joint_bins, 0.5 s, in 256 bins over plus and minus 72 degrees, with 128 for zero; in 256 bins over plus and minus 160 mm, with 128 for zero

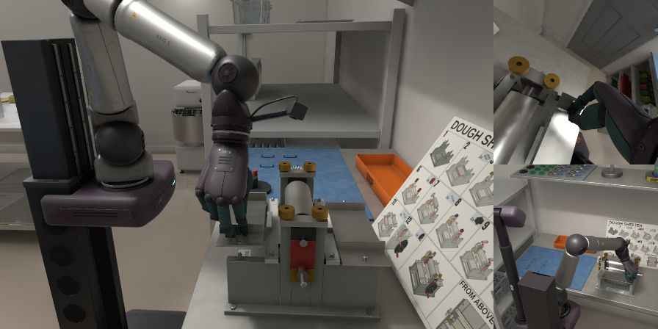R joints 75 20 45 102 -42 60 87, 386 -314 139, 4 23 -97, -15 -96 -23, 0, tips 15 37 125, 24 50 126, 6 53 124, -10 43 56, -22 42 51. Torso joints 575. Base. Camera 450 -843 439, -9 94 -34, 100 8 -2

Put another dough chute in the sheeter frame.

127 129 127 130 126 126 130 0 128 128 128 128 128 128 128 128 128 128 128 128 128 128 128 128 128 128 128
